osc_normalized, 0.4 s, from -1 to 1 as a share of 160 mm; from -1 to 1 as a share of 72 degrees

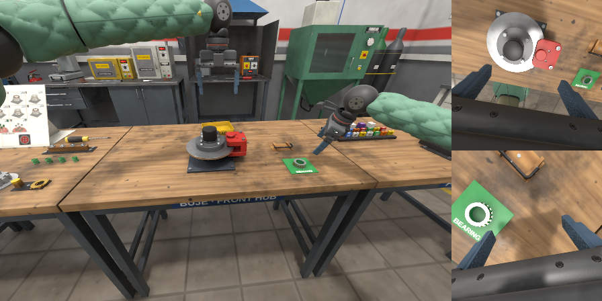R 703 -455 81, 34 16 -93, 79 -58 19, 110. L 752 -49 287, 0 0 -100, 0 -100 0, 110. Base. Head -6 31. Camera 151 -14 412, 85 -8 -53, -10 -99 0

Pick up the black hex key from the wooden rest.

[0.124, 0.216, 0.028, -0.076, -0.045, 0.102, -1.00, 0.000, 0.000, 0.000, 0.000, 0.000, 0.000, -1.00, 0.000, 0.000, 0.000, 0.000, 0.000]
